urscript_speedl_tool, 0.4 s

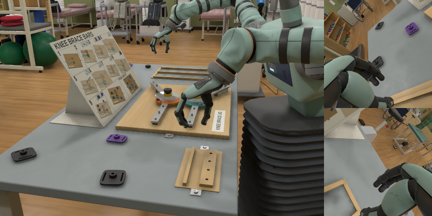R -8 313 1516, 0 100 0, -99 0 -13, 42, tips 13 12 105, 18 67 105, 3 67 105. L 74 307 680, 0 100 0, 99 0 13, 31, tips 13 -18 104, 20 -61 105, 5 -62 105. Base. Camera 432, 0 37 93, 100 1 0

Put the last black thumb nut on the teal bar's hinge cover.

speedl(in_tool([0.001, 0.000, -0.001, 0.00, 0.00, 0.00]), a=5) # right
rq_move(121) # right
set_thumb([0.000, 0.000, 0.000]) # right
set_index([0.000, 0.000, 0.000]) # right
set_middle([0.000, 0.000, 0.000]) # right
speedl(in_tool([0.000, 0.001, 0.000, 0.00, 0.00, 0.00]), a=5) # left
rq_move(157) # left
set_thumb([0.000, 0.000, 0.000]) # left
set_index([0.000, 0.000, 0.000]) # left
set_middle([0.000, 0.000, 0.000]) # left
set_base([-0.007, -0.064, 0.182])
